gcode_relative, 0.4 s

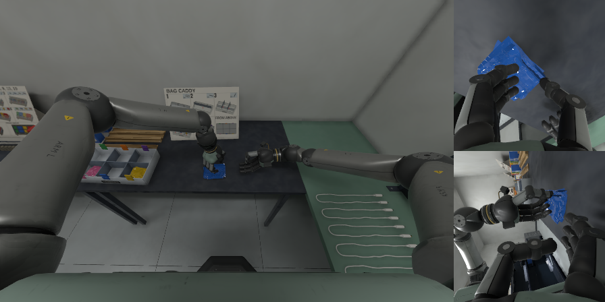R 564 -64 875, 1 98 -21, -1 -21 -98, 21, tips 0 27 111, 23 66 147, 0 66 147, -23 65 147. L 591 49 801, 13 -13 -98, 70 -69 19, 35, tips 0 27 145, 23 -26 146, 0 -26 147, -23 -26 146. Base. Head 0 49. Camera 134 -1 1431, 66 0 -76, 0 -100 0

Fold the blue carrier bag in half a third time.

T1 G91 G1 X0.0 Y0.0 Z0.0 A0.0 B0.0 C0.0 S20.6
T2 G91 G1 X0.1 Y-0.3 Z-16.0 A0.0 B0.1 C-0.8 S35.1
